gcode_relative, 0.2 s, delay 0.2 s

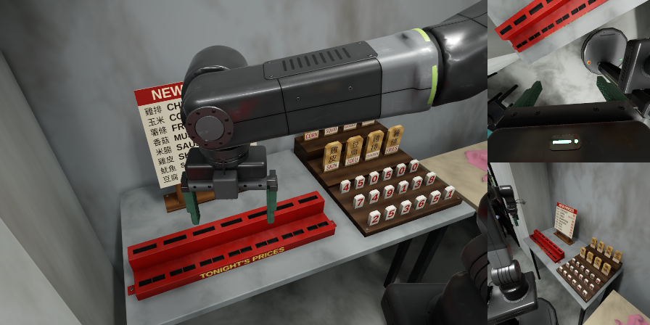R 121 445 307, 0 0 -100, 0 -100 0, 110. Base. Camera -233 397 685, 79 6 -61, 3 -100 -5

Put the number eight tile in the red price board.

G91 G1 X0.5 Y0.0 Z-0.1
M100 (base) 20.1 -0.9 0.0
